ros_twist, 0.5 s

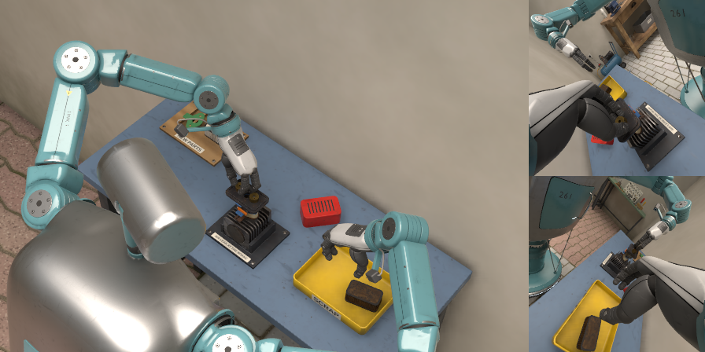R 438 -227 183, 0 1 -100, -1 100 1, 53, tips 15 13 125, 21 81 125, 4 80 126. L 453 72 168, -1 1 -100, 11 99 1, 12, tips 16 -31 124, 21 -58 125, 3 -58 126. Base. Camera -411 -739 1680, 47 41 -78, 66 -75 1

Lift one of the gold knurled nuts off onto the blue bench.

right_twist: {linear: {x: 0.000, y: 0.000, z: 0.000}, angular: {x: 0.00, y: 0.00, z: 0.00}}
right_gripper: {position: 0.053}
right_thumb: {thumb_x: 0.000, thumb_y: 0.000, thumb_z: 0.000}
right_index: {index_x: 0.000, index_y: 0.000, index_z: 0.000}
right_middle: {middle_x: 0.000, middle_y: 0.000, middle_z: 0.000}
left_twist: {linear: {x: 0.002, y: -0.003, z: 0.002}, angular: {x: -0.01, y: -0.01, z: 1.52}}
left_gripper: {position: 0.000}
left_thumb: {thumb_x: 0.000, thumb_y: 0.000, thumb_z: 0.000}
left_index: {index_x: 0.000, index_y: 0.000, index_z: 0.000}
left_middle: {middle_x: 0.000, middle_y: 0.000, middle_z: 0.000}
cmd_vel: {linear: {x: 0.000, y: 0.000}, angular: {z: 0.000}}
